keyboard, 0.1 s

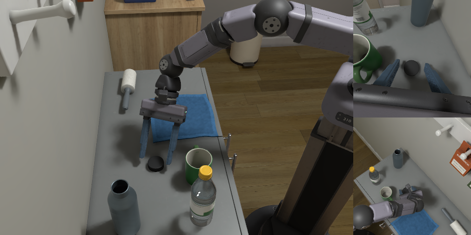R -60 761 621, -17 81 -56, -96 0 29, 73. Camera 801, 0 69 72, 100 0 0

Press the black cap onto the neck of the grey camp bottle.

> f6
